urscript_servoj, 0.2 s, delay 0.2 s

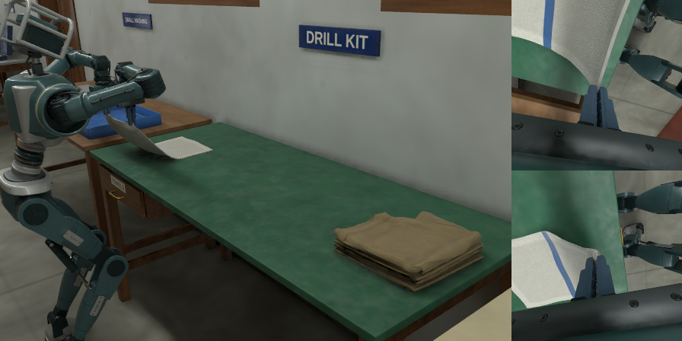R joints 108 34 -90 123 -72 90 -5, 330 -87 993, -1 0 -100, -100 -6 1, 3. L joints 114 47 -95 132 111 -89 1, 308 150 995, 0 1 -100, -99 -13 0, 3. Torso joints 337. Base. Camera -367 -2040 1519, 51 78 -35, 83 -56 -4
servoj([1.8774, 0.5962, -1.5730, 2.1432, -1.2584, 1.5759, -0.0870]) # right
rq_move(247) # right
servoj([1.9879, 0.8290, -1.6549, 2.3004, 1.9297, -1.5616, 0.0129]) # left
rq_move(248) # left
set_torso([0.337])
set_base([0.000, 0.000, 0.0000])

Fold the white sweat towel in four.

servoj([1.9639, 0.5813, -1.4986, 2.0666, -1.1345, 1.6701, -0.1079]) # right
rq_move(255) # right
servoj([2.0802, 0.8127, -1.5780, 2.2193, 2.0696, -1.6543, -0.0277]) # left
rq_move(245) # left
